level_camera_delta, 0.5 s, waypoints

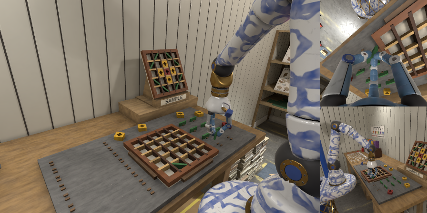R 226 359 612, 4 100 -5, -90 6 42, 3, tips 0 -14 147, 6 5 146, -6 5 146. Base. Camera 452, 2 39 92, 100 -4 0

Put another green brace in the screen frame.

R429511441494466498497t500515492i489489492m510488491
